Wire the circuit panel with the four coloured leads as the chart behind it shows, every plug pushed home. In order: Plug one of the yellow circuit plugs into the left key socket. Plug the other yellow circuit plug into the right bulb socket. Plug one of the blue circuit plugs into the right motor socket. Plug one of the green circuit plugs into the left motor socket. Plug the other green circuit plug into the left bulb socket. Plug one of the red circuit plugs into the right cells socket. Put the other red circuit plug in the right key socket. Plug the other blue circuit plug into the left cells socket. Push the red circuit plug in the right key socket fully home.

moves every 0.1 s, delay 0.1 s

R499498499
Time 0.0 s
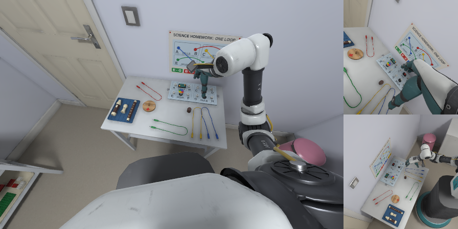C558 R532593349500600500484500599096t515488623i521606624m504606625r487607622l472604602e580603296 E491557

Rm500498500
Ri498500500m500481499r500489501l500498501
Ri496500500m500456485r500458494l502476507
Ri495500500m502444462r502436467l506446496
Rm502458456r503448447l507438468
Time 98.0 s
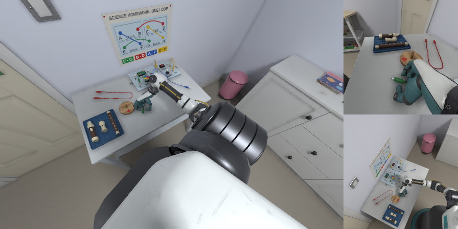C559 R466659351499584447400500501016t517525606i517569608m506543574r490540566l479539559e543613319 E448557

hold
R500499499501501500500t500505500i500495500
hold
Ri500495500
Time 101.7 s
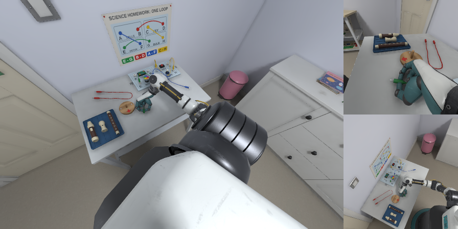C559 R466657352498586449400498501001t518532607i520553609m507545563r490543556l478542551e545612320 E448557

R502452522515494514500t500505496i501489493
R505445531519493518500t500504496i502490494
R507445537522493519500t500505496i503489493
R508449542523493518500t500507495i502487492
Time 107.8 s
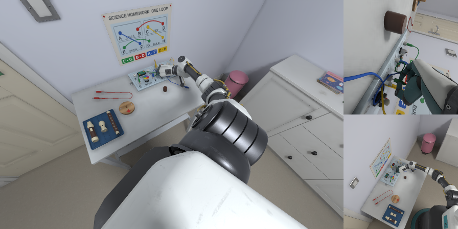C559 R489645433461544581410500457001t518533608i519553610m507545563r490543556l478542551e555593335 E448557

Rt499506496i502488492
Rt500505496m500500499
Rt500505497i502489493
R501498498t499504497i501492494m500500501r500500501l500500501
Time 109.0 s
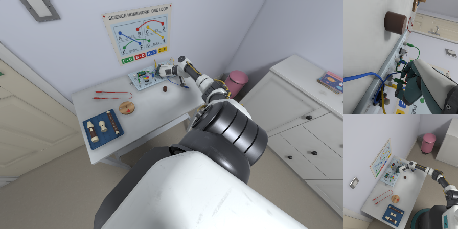C559 R490645433461544581410500457007t517532606i518564607m507543575r490540566l479539559e555593335 E448557

R500497499
R500493499501501500500i499500501
R499489500i499499501
R499487500502500501500
R500487501i500498500
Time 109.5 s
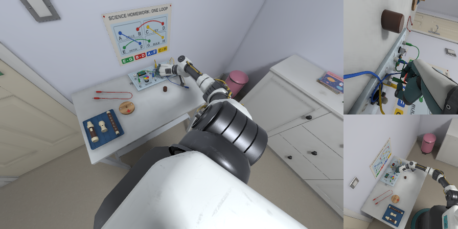C559 R489642433462543582409500458007t517532607i518564608m507543575r490540566l479539559e556592335 E448557

R500490500
hold
hold
hold
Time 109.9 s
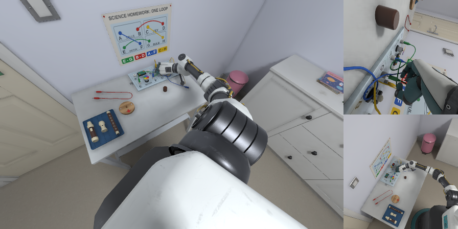C559 R489641433461542582410500457006t517532607i518562608m507543575r490540566l479539559e557591335 E448557

Rt500504500i501495500
hold
R500498498501501499500i501495500
Rt500502500i500495500
R500499498t500502500i500495500
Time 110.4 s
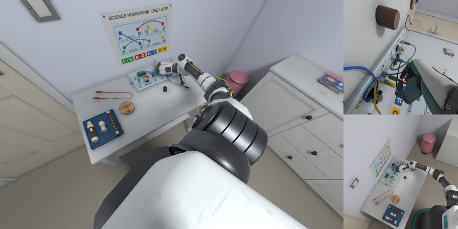C559 R489641433462542583409501458000t518536607i519557608m507543575r490540566l479539559e557591335 E448557

R500499499t500500499i500495500
R500500499t500497500i501495499
R501502499t501504498i501495497m500500499
R501504499t501512494i502490493m500500497r500500497l500501498
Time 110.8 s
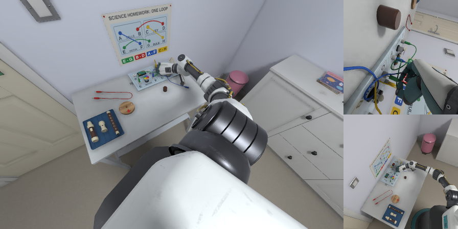C559 R489641434462542583409501458000t517535606i519552608m507543574r490540566l479539559e557592335 E448557

R502505499t502518490i503486489l501500497
R502506499i503485489m500500497r500500497l501501497
R503508498t503517490i503484489m500500497r500500497l501501498
R502510498m500500497r500500497l501500498
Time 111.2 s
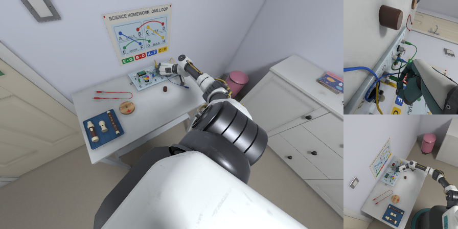C559 R490642434462541583409500458000t517537606i519553608m507544571r490540562l479540556e556592336 E448557

R503512498t503517490m500500497r500500497l500500498
R502514498m500500497r500500497l500500498
R502515497
R502514498i504483488m500500497r500501498l500501498
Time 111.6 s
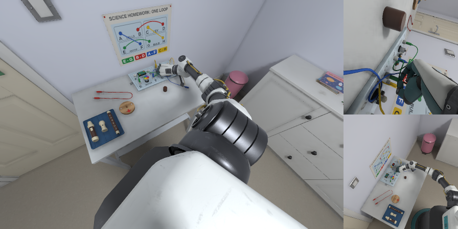C558 R490643435462541583409500458000t517538606i519553609m507544567r491540559l479540554e555593336 E448557

R503516497
R503518497m500500497r499501498l500501498
R499500501500500500500
hold
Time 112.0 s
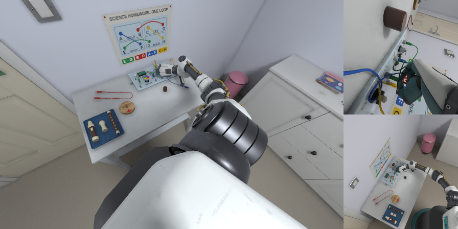C558 R490643435462541583409500458000t517538606i519553609m507544564r490541557l478541552e554593337 E448557

Rt503517490i504483487m500501499r500502499l500501499
hold
hold
hold
R499499499t503515492i504485489l500500501
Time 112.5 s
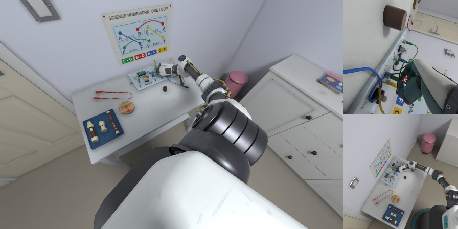C559 R489643434462541583409500458000t517538606i519553609m507545563r490543556l478542551e555593335 E448557

R499497498t502506496i502495494m500499504r500499504l500500502
R500496496t500495500i499508498m499498508r500498508l501497505
R501494492t500490502i498513499m499499507r500499506l501497507
R502491485t500488503i498514500m500500506
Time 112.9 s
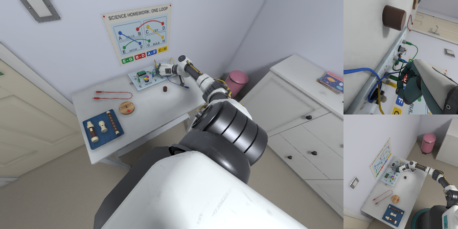C559 R490643433462541583409500458002t517534606i519559607m506543570r490541562l479539556e557592334 E448557

R503487478t500492501i499508501m500501505r500500502l500500504
R504486473t500498499i500502500m500500502r500500502l500500502
R504486471m500500502r500500502
R503488475i500499500r500500502
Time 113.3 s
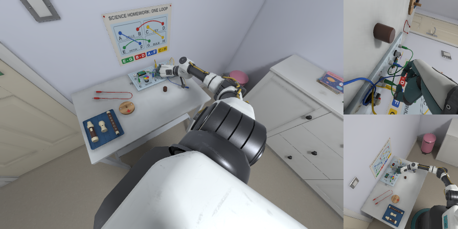C559 R491638424462541583409500458013t517527606i518567607m506543573r490541565l478539559e569584333 E448557

R502490480r500499501
R501494489r500499501
hold
hold
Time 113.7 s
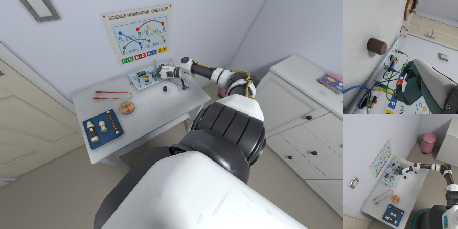C559 R491636419462541583409500458012t517528606i518566607m506543574r490540566l478539560e574577333 E448557

hold
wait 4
R498491500498500500500t499497500i499503500
R496484502495499500500
R495480504491499499500t500498500
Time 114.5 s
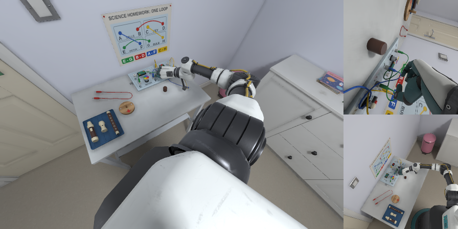C559 R491635419461542582409500458014t517526606i517568608m506543574r490540566l478539560e574575334 E448557

R494483504488499499500
R491484505486501499500
R488486504486502499500
R484488500485503499500
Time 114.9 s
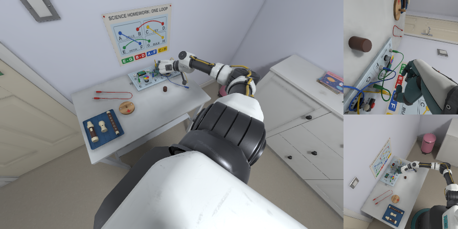C559 R488629421462555574410494458016t517525606i517569608m506543574r490540566l478539560e571576335 E448557

R482491494485505499500
R481495488486507500500
R481498482487508500500
R483501477489509501500
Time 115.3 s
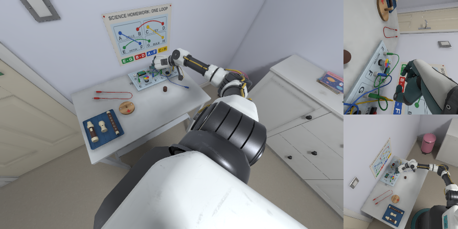C559 R482628419467569565407487466016t517525606i517569608m506543574r490540566l478539560e567583335 E448557

R485503474490510502500
R487506471492510504500
R488507469492510505500
R490509466493510505500
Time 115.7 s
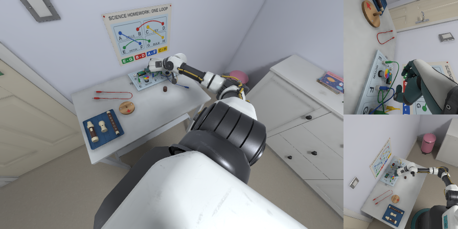C559 R476630409472576559404481480016t517525606i517569608m506543574r490540566l478539560e569588330 E448557

R491510466494509505500
R494509468496508505500
R496507475498506504500
R498504485
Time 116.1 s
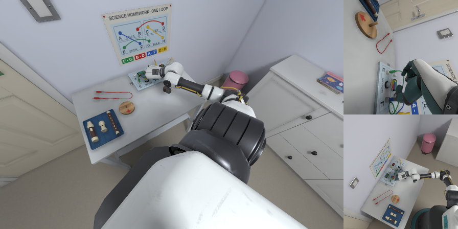C559 R474634397474578556404473492016t517525606i517569608m506543574r490540566l478539560e572595323 E448557

R499501494
hold
hold
R500498499 B499498504
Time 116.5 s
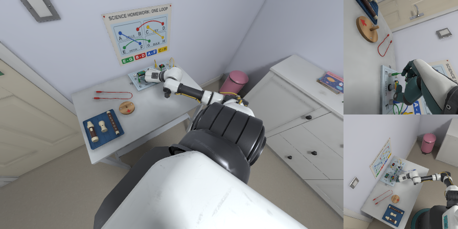C559 R473635395474578557404472494016t517525606i517569608m506543574r490540566l478539560e572596321 E448557

B496493515
B492486531
B488479547
B485474559
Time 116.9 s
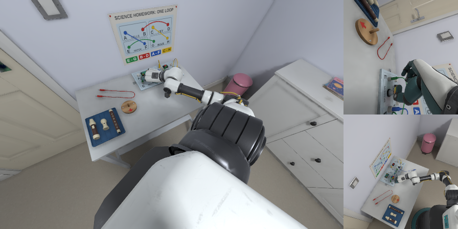C559 R474635395474578557404472494016t517525606i517569608m506543574r490540566l478539560e573596322 E448557

B483470567
B483468571
B483468571
B484470566
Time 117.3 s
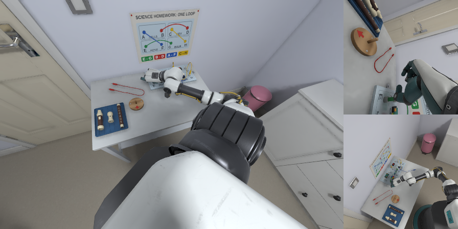C559 R473635395474578557404472494016t517525606i517569608m506543574r490540566l478539560e571596322 E448557

B486474557
B489480545
B493488529
hold
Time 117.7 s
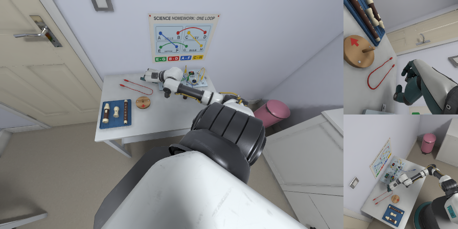C559 R473635394474578557404472494016t517525606i517569608m506543574r490540566l478539560e570596321 E448557

hold
hold
hold
hold
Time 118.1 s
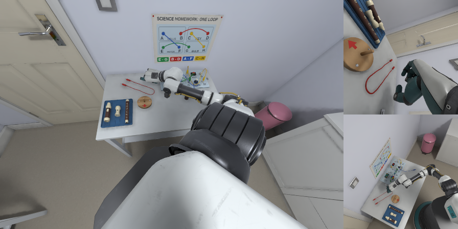C559 R473635395474578557404472494016t517525606i517569608m506543574r490540566l478539560e572596322 E448557

hold
hold
hold
hold
R489499502497505503500
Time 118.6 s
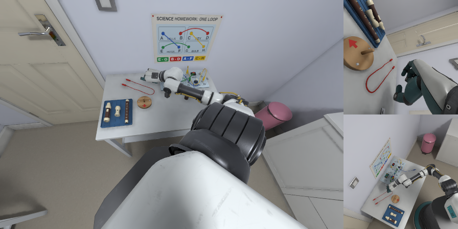C559 R473635395474578557404472494016t517525606i517569608m506543574r490540566l478539560e572596321 E448557

R478501505493511506500
R465502507489518510500
R459502508486522512500
R457502508485524514500
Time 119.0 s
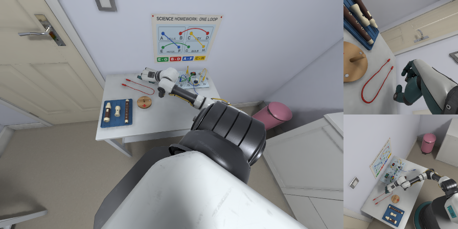C559 R464636397475581553408464513016t517525606i517569608m506543574r490540566l478539560e554612315 E448557

R460502507484525515500
R465503506484525515500
R469502506484525514500
R471503506485525514500
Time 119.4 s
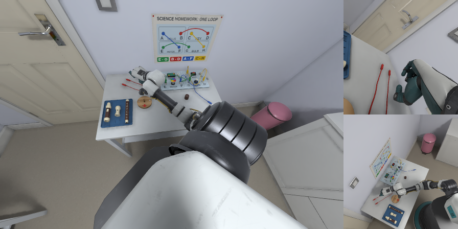C559 R450638400474587542426454549016t517525606i517569608m506543574r490540566l478539560e531621310 E448557

R473503505485526514500
R475504504485526514500
R477503504484525514500
R479504504484525514500
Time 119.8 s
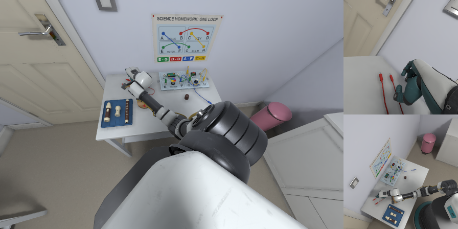C559 R440640402471590533457457579016t517525606i517569608m506543574r490540566l478539560e513621307 E448557

R481505503484525514500
R482507502485525514500
R484508502485525514500
R486510501484525514500
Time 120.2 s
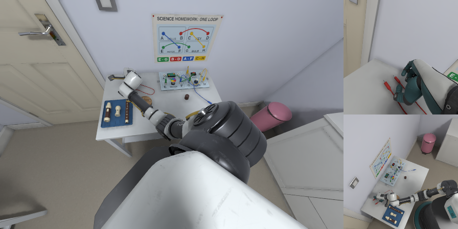C559 R432643403463590524493471595016t517525606i517569608m506543574r490540566l478539560e501618307 E448557

R489510501484525514500
R491511500486523513500
R495510500489519511500
R497512499492514508500
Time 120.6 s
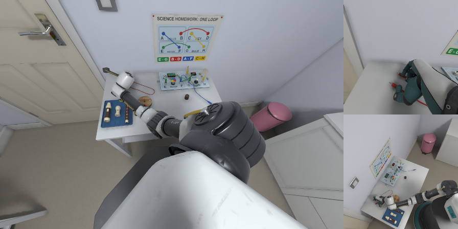C559 R427648404454587520527492596016t517525606i517569608m506543574r490540566l478539560e494614308 E448557

R498513499495508505500
R499509499
hold
R500498499500500500500
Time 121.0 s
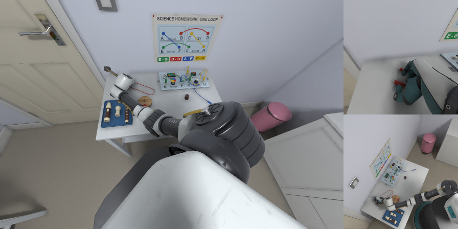C559 R426653404451585519536500593016t517525606i517569608m506543574r490540566l478539560e492613309 E448557

hold
hold
R500504499500501500500t500505500i500495500
R501510499500502500500
R501513498
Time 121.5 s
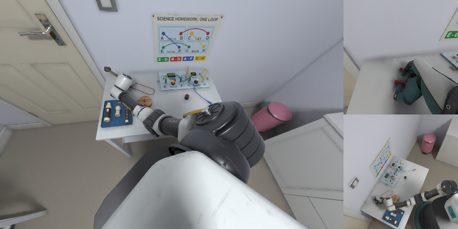C559 R426655404451585519537501593011t517528606i517566608m506543574r490540566l478539560e492612309 E448557

R501511498i500495500
R500507498i500495500
R500503499t500497500i501495500
Rt500496500i501495500
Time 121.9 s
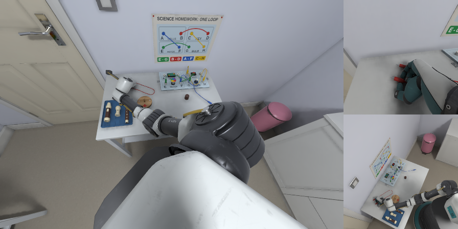C559 R426659404451585520538501592007t517530606i518561608m506543574r490540566l478539560e491612309 E448557

Ri501495500
R501498499i500495500
Ri500495500
Ri500495500
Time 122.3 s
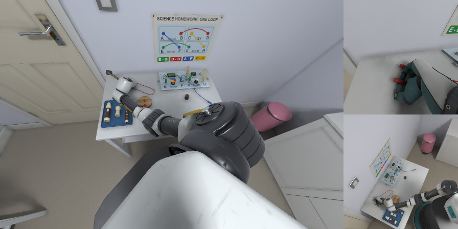C559 R427659404451585520538500592007t517527606i519555608m506543574r490540566l478539560e491612309 E448557

Ri501495499
Rt500503500i500498499
Rt500504500
Rt500501500i500499500
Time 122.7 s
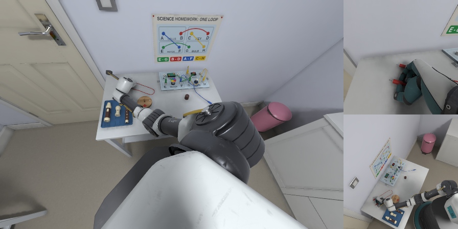C559 R427659404451585520538500592004t517529606i519552608m506543574r490540566l478539560e491612309 E448557

Rt500501499i501496498m500500499r500500499l500500499
Rt500504498i501493496m500500497r500500497l501500497
R502492499501499498500t501509497i502490494
R505479500501497494500t501511495i503489492m500500497r500500497
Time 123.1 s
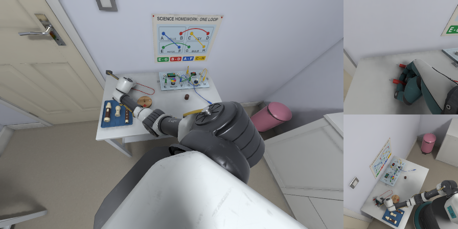C559 R427658404452585520538500593002t518530607i519552608m507543572r490540564l479539557e492612309 E448557

R514466504503494488500t500511494i503486490m500500497r500500497l501501497
R526458509504490481500t500506496i503488492m500500497
R538459512505487475500t499502497i502491494m500500497r500500497
R544463514506485472500i502490494m500500497r500500497l500500498
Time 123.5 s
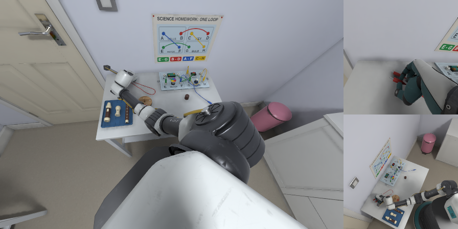C559 R436645407469593519525489596001t518532607i519553609m507543568r490540561l479540554e495613311 E448557

R549468515506485471500i502490493m500500497l500500498
R552474516506485472500m500500497r500501497l500500498
R554478516506486472500m500500497l500501498
R555481517506485472500m500501498
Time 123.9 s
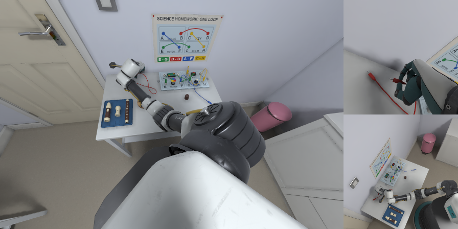C559 R457635413501597524499476597001t518531607i520552609m507543565r491541557l479540552e505613316 E448557

R555484517506485472500m500501498r499501499
R556486517506485472500
R557489517506486472500t500504497i501490493m500501499r499502499l500501500
R558491518506486472500t500503498i501490494
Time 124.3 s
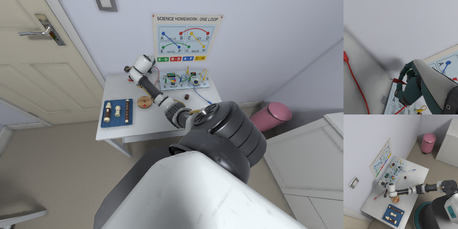C559 R480630421531589534471474592002t518531607i520552609m507545563r490542556l479541551e520614321 E448557

R558494518507486472500
R558496518507485472500
R559500517506485472500t499504497i502490493
R559504518506486472500t499503497
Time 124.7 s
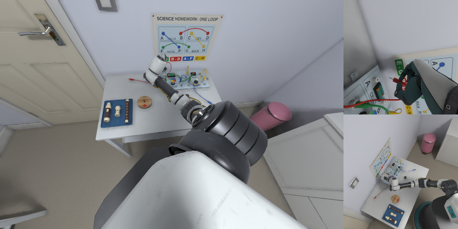C559 R503629429552569549445483582002t518532607i519552609m507545562r490543556l478542551e539611323 E448557

R554509516506487474500t499504497
R547514514505488477500t499503497
R535518509504491483500
R524522506503494489500
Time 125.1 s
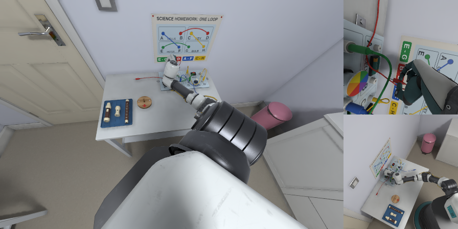C559 R521633435562548562430498571002t518531607i520552609m507545562r490543556l478542551e554607323 E448557

R513520502
R505515500500499498500
R501508499
hold
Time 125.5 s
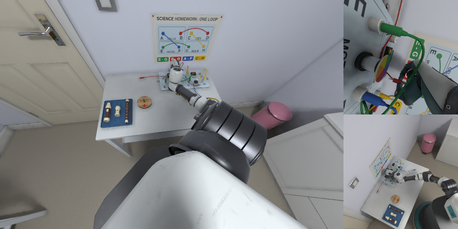C559 R525640436562544564428500570002t518531607i520552609m507545562r490543556l478542551e554608321 E448557

hold
hold
R499499500503500500500
R498500501505500499500
R498501501506500498500
